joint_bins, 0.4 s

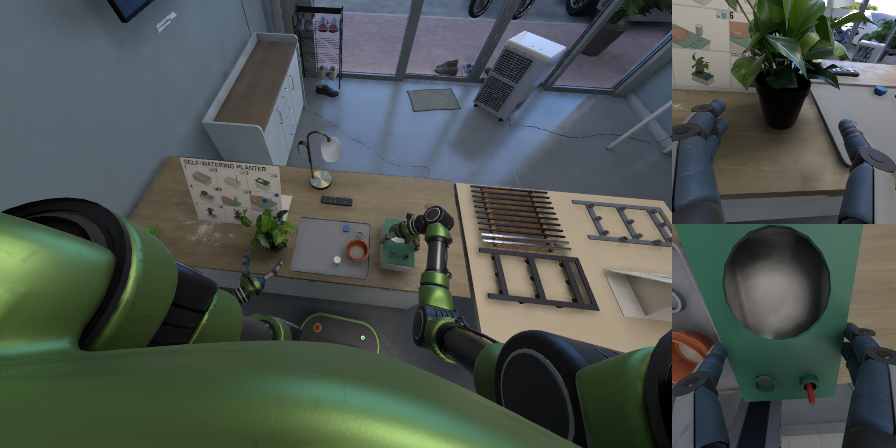R joints 4 8 82 40 -95 86, 507 -178 84, -2 1 -100, 3 -100 -1, 125, tips 0 -73 145, 12 69 147, -12 70 147. L joints 80 -16 77 63 -110 -28, 334 357 80, 97 0 -26, 0 -100 0, 125, tips 0 71 146, 12 -70 147, -12 -70 146. Torso joints 719. Base. Head 11 62. Camera 96 13 955, 46 9 -88, 19 -98 0

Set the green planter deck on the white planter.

128 128 128 128 128 128 255 128 110 122 128 145 125 128 141 124 128 128 128 128 128 128 251 128 128 128 128 128 128 128 128 128 128 128 128 128 128 128
